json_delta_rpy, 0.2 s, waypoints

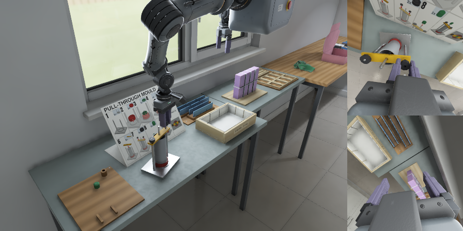R 289 -224 375, 0 0 -100, 86 -50 0, 94. L 201 423 202, 0 0 -100, 6 -100 0, 25. Base. Camera -438 1136 799, 55 -66 -51, -78 -63 -2

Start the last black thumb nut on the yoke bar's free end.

{"right": {"position": {"x": 0.3, "y": 0.3, "z": -0.1}}, "left": {"position": {"x": 0.2, "y": 0.6, "z": -6.0}, "grip": 0.17}}
